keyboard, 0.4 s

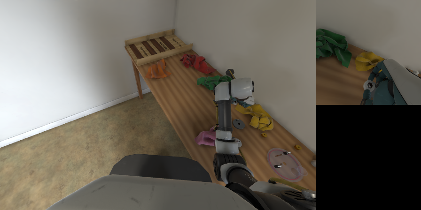R 418 541 382, -3 99 13, 98 0 22, 11, tips 16 28 107, 18 64 108, 6 44 64, -10 43 57, -22 41 52. Base. Head 4 56. Camera 687, 0 83 56, 100 0 0

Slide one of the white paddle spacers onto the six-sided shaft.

> a2 f1 x11
